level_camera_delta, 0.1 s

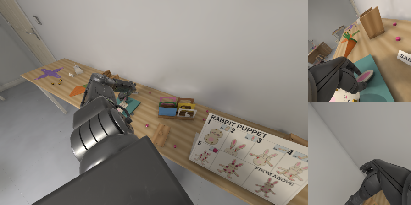R 561 121 -39, 27 21 94, 96 -5 -27, 81, tips 13 -10 103, 18 89 104, 3 90 105, -11 90 102, -24 88 86. L -251 639 652, 4 99 12, 96 0 -27, 8, tips 13 -26 104, 13 -56 105, 5 -38 53, -9 -36 47, -18 -35 43. Base. Head 56 46. Camera 669, 0 72 69, 100 0 0

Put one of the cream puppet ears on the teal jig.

R500500500500500500500 L500501499500500500492t501484495i503516495m500500500r500500500l500500500 B500500500 E499500
